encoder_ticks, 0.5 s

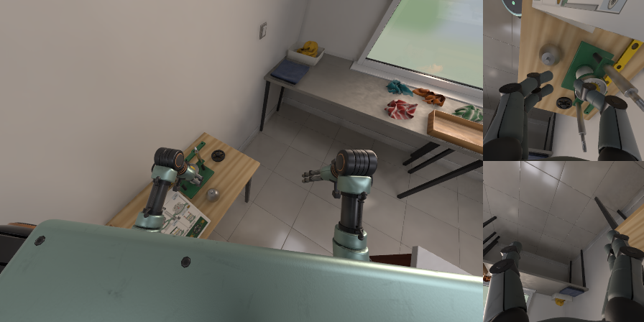R joints 0 7 126 0 -110 -89, 436 -285 312, 27 -11 -96, 1 99 -11, 126, tips 0 -75 146, 12 74 147, -12 74 147. L joints -5 11 113 14 -100 -95, 411 269 211, 13 -5 -99, 17 99 -2, 31, tips 0 25 146, 12 -24 147, -12 -24 146. Torso joints 945. Base. Camera 120 6 892, 53 7 -85, 12 -99 0
2046,2129,3485,2053,793,1035,126,0,-75,146,12,74,147,-12,74,147,1988,2174,3332,2204,914,970,31,0,25,146,12,-24,147,-12,-24,146,945,0,0,2048

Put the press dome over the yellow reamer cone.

2044,2131,3488,2054,793,1036,126,0,-75,146,12,74,147,-12,74,147,1987,2174,3334,2204,913,970,32,0,25,146,12,-24,147,-12,-24,147,945,21,40,1889
